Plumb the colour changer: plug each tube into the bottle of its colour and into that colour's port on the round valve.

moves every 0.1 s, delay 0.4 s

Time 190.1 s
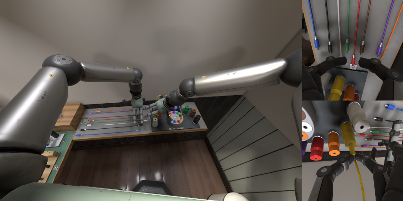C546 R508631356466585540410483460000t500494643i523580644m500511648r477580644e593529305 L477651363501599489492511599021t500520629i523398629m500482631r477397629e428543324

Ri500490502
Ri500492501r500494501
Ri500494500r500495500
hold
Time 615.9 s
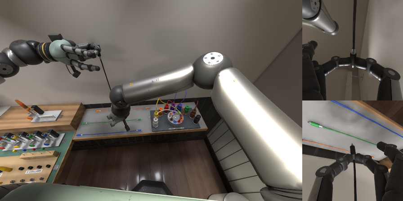C546 R452629341473587541418501443008t500488645i523557647m500514647r477549647e540536313 L453535344600500508492500600004t500512628i523422645m500491630r477416643e356549259

Rt500501501m500499500
hold
hold
hold
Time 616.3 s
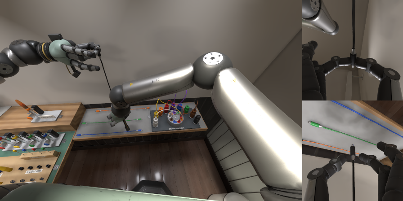C546 R452629341473587541418501443025t500478644i523557647m500521647r477549647e540536313 L453535344600500508492500600004t500512628i523422645m500491630r477416643e356549259

hold
hold
hold
hold
hold
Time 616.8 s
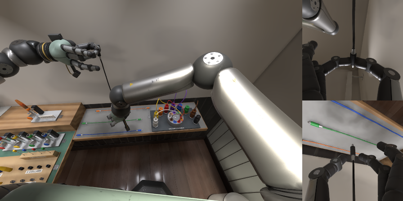C546 R452629341473587541418501443023t500479644i523557647m500520647r477549647e540536313 L453535344600500508492500600004t500512628i523422645m500491630r477416643e356549259

hold
hold
R500499499500501501500
R499500500
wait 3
Rt500511501m500490500
hold
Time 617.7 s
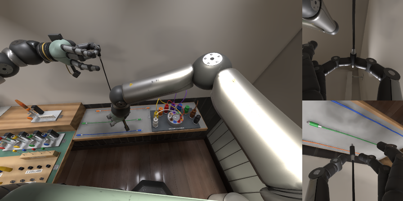C546 R451630341472587541417500444023t500479644i523557647m500520647r477549647e540537313 L453535344600500508492500600004t500512628i523422645m500491630r477416643e356549259

Rt500510500m500489499
Rm500492499
Rt500506499m500490497
Rt500508498m500490497
R501499499t500509497
Rt500510496
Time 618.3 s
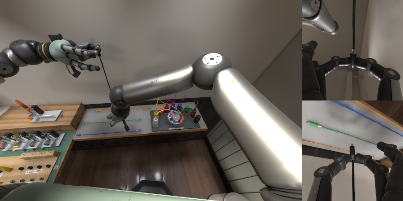C546 R451630341472587541417500444007t500487646i523557647m500512647r477549647e540537313 L453535344600500508492500600004t500512628i523422645m500491630r477416643e356549259

Rt500511496
Rt500510495
hold
hold
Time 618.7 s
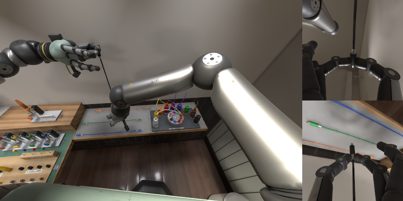C546 R451630341472587542417500444003t500489646i523557647m500510647r477549647e540537313 L453535344600500508492500600004t500512628i523422645m500491630r477416643e356549259

hold
Rt500487501m500508500
Rt500485500m500509499
Rt500487499m500508499
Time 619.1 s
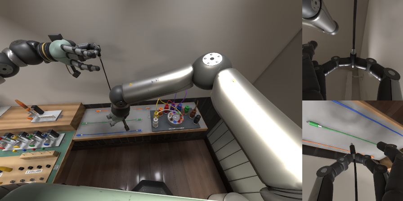C546 R451630341472587542417500444002t500492645i523557647m500512648r477549647e540537313 L453535344600500508492500600004t500512628i523422645m500491630r477416643e356549259

Rt500487500m500507500
Rt500495501m500502500
Rt500499501m500499500
Rt500502501
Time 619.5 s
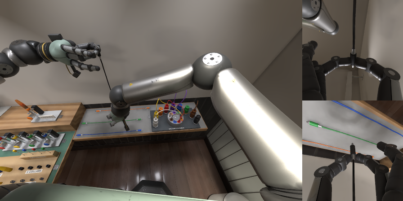C546 R451630341472587541417500444013t500486644i523557647m500516648r477549647e540537313 L453535344600500508492500600004t500512628i523422645m500491630r477416643e356549259

hold
hold
Rt500501500
hold
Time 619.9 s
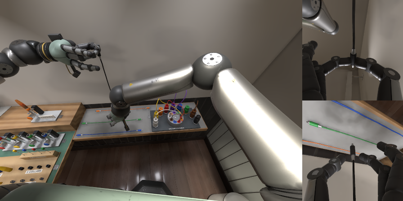C546 R451630341472587541417500444027t500476645i523557647m500521647r477549647e540537313 L453535344600500508492500600004t500512628i523422645m500491630r477416643e356549259

hold
Lm500527476
hold
hold
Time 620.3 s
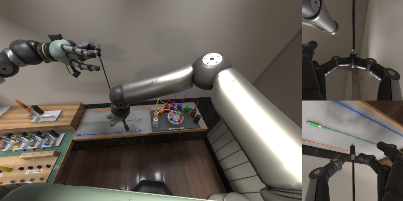C546 R451630341472587541417500444024t500478645i523557647m500520647r477549647e540537313 L453535344600500508492500600004t500512628i523422645m500491630r477416643e356549259

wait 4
Rt500512500m500490500
Rm500489499
Rm500488498
hold
Rt500506499m500492498
Rt500508498m500489496
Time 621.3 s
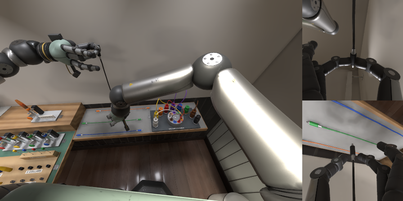C546 R451630341472587542417500444015t500483645i523557647m500515647r477549647e540537313 L453535344600500508492500600004t500512628i523422645m500491630r477416643e356549259

Rt500510497m500486495
Rt500510496m500485494
Rt500511495m500484493
Rt500511494m500484492
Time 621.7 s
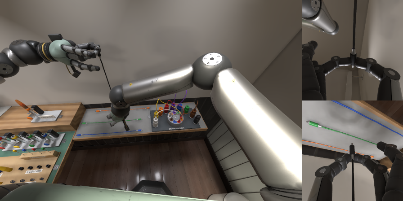C546 R451630341472587542417500444003t500488646i523557647m500509647r477549647e540537313 L453535344600500508492500600004t500512628i523422645m500491630r477416643e356549259

hold
hold
hold
Rt500496500m500503500
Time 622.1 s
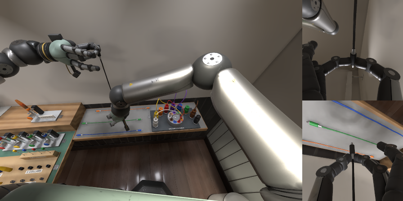C546 R451630341472587542417500444001t500490645i523557647m500509647r477549647e540537313 L453535344600500508492500600004t500512628i523422645m500491630r477416643e356549259

Rt500485499m500508499
Rt500488497
Rt500488497m500508498
Rt500494500m500507500
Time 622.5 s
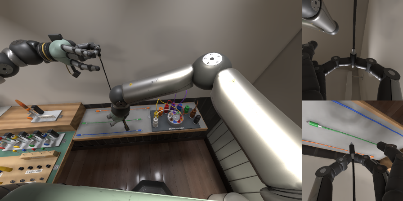C546 R451630341472587542417500444001t500490645i523557647m500509647r477549647e540537313 L453535344600500508492500600004t500512628i523422645m500491630r477416643e356549259

Rt500499502m500504501
hold
Rt500503501m500500501
Rt500502501
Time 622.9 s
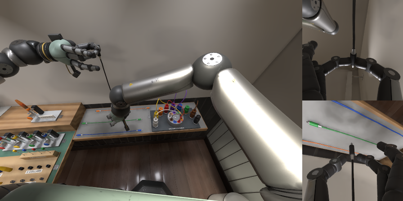C546 R451630341472587541417500444021t500478642i523557647m500517645r477549647e540537313 L453535344600500508492500600004t500512628i523422645m500491630r477416643e356549259

hold
hold
hold
hold
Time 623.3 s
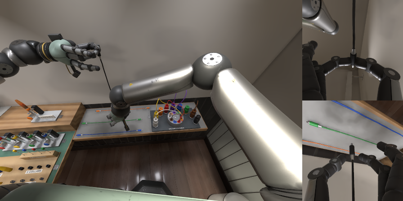C546 R451630341472587541417500444025t500477644i523557647m500520646r477549647e540537313 L453535344600500508492500600004t500512628i523422645m500491630r477416643e356549259

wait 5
R501499498
hold
R502499498501500500500
hold
hold
hold
Rt500512500m500490500
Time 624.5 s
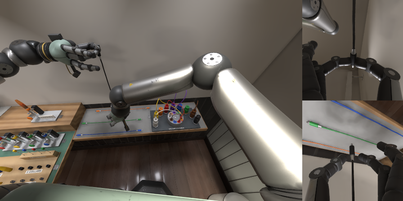C546 R451630341472587541417500444023t500478645i523557647m500519646r477549647e540537313 L453535344600500508492500600004t500512628i523422645m500491630r477415643e356549259

hold
Rm500490499
Rm500493499
Rt500505499m500490498
Rt500507498m500488496
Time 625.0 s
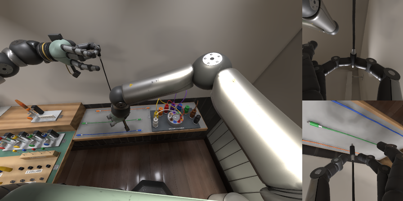C546 R452630341472586542417501444020t500480645i523557647m500518647r477549647e540537313 L453535344600500508492500600004t500512628i523422645m500491630r477415643e356549259

Rt500508497m500486495
Rt500510496m500485493
Rt500511495m500484492
Rt500513494m500484492
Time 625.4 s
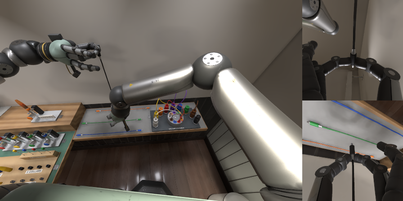C546 R452630341472586542417501444004t500488646i523557647m500510647r477549647e540537313 L453535344600500508492500600004t500512628i523422645m500491630r477415643e356549259

hold
hold
hold
hold
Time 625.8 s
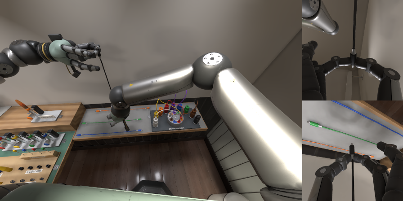C546 R452630341472586542417501444002t500489646i523557647m500508647r477549647e540537313 L453535344600500508492500600004t500512628i523422645m500491630r477415643e356549259

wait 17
R509491500 L504498499492500502500
R519481501500501501500 L506498499483499505500
R529471503500502501500e527480500 L509498499477498506500
R536465504500503501500e533476498 L511498499474497507500
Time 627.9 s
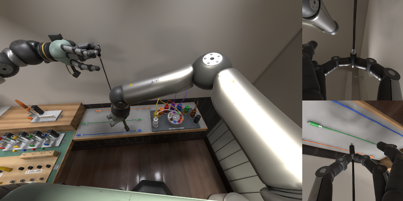C546 R452630341472586542417501444001t500490645i523557647m500509647r477549647e540537313 L453535344600500508492500600004t500512628i523422645m500491630r477415643e356549259

R540463504500503500500e536476496 L511498499470495508500
R541463504500504500500e538477494 L511497500466494509500
R542467504500504500500e539480492 L512498500464492510500
R545471505500504501500e542484490 L513499500463489510500
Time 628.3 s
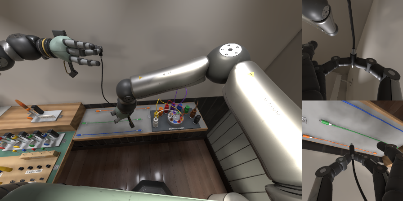C546 R459623342472586543416500445001t500490645i523557647m500509647r477549647e548532313 L455535344599507508490521597004t500512628i523422645m500491630r477415643e357548260

R549478505500505501500 L515505500461486510500
R552483505500505500500 L516511500460484510500
R553489504500505500500 L516519500460482510500e511485519
R553494504500506501500 L516526500460479510500e511488519
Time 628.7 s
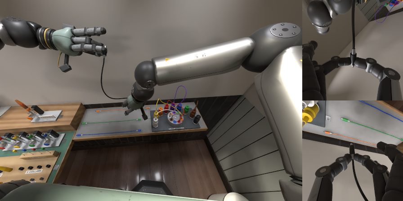C546 R479606345474586545413500450001t500490645i523557647m500509647r477549647e565521310 L460535345596526510474567569004t500512628i523422645m500491630r477415643e359544266

R554497504500506501500 L516532500461477509500e511490518
R554499505501506500500 L516536500462475507500
R554500505501506500500e541508478 L516539501464474506500
R554500504500506501500e541508474 L516542501466473505500
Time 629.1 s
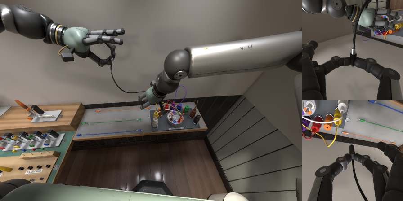C546 R501599347477585547410499457001t500490645i523557647m500509647r477549647e585518304 L466542346588546511453587511004t500512628i523422645m500491630r477415643e362538274

R554499504500506501500e539509472 L516545500468473505500
R552500504500506500500e535511473 L516545500471473505500
R546506505500505500500e530514476 L515547501474474504500
R538512505500504500500e522515482 L515547501476475503500
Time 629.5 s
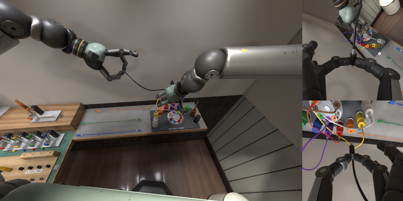C546 R521599350480585549407498464001t500490645i523557647m500509647r477549647e605521295 L472556347579560511451574454004t500512628i523422645m500491630r477415643e366536281

R524517505501503500500e513515491 L514545501479477501500
R512520504501502500500e505512499 L512544501483480498500
R504520503 L510542500487484495500
R501517503 L509540500490487494500
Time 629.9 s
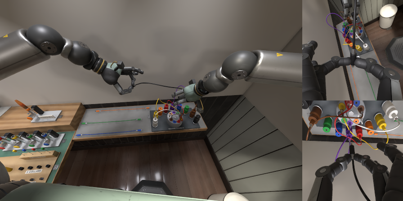C546 R545601353483585550404497473001t500490645i523557647m500509647r477549647e620525283 L479580348569571512479535409004t500512628i523422645m500491630r477415643e370538289

R500516502 L508535499495493494500
R501517502 L509532499499498493500
R501516502 L507526500501500493500
R501514501 L505522500502500493500
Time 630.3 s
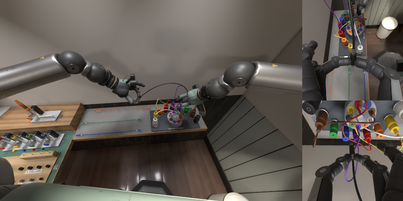C546 R551610355484584551403497475001t500490645i523557647m500509647r477549647e624531281 L484599348568572512506511401004t500512628i523422645m500491630r477415642e373545294

R500508501 L503512500
hold
hold
L500499498
